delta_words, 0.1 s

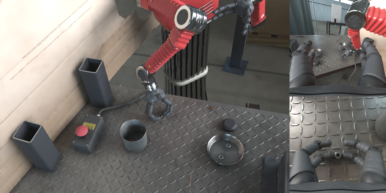R -34 1187 852, 26 78 -57, -91 0 -42, 26, tips 18 -21 130, 18 21 130, -18 21 130, -18 -21 130. L 283 837 1084, -64 7 -76, -77 -11 63, 126, tips 18 74 147, 18 -74 147, -18 -74 147, -18 74 147. Camera 1199, -8 77 64, 100 10 0

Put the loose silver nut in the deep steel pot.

R right 0 close 6t500504500i500496500m500496500r500504500 L right 0
